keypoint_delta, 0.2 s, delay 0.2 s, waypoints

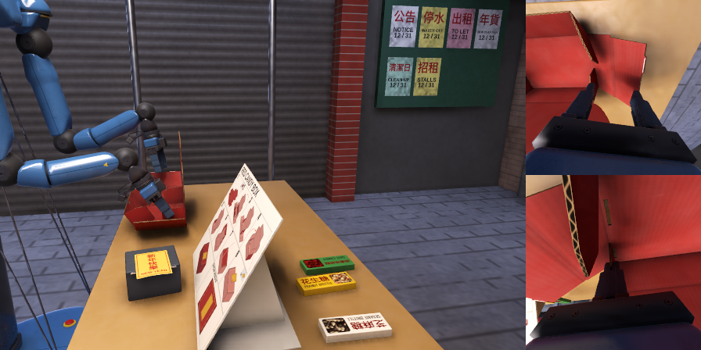R -310 449 1183, 53 84 13, -27 2 96, 2. L -407 365 1475, 21 98 -2, 1 1 100, 64. Base. Camera 502, 0 26 97, 100 -1 0

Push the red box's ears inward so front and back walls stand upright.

R498511500501500502503500493 L494495485520495499475506506 B500500500
